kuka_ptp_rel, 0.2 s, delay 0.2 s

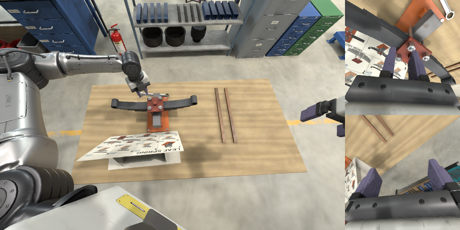R joints 116 54 -113 98 -76 86 -139, 530 -330 1237, 0 0 -100, 0 -100 0, 94. L joints 83 64 -100 110 89 -76 -77, 451 329 1043, -9 -9 -99, 84 -54 -3, 27. Torso joints 471. Base. Camera 211 26 1595, 33 17 -93, 46 -89 0

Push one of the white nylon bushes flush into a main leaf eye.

L: PTP_REL {A1 -1.98, A2 0.39, A3 0.51, A4 -4.29, A5 4.33, A6 -0.14, A7 12.11}
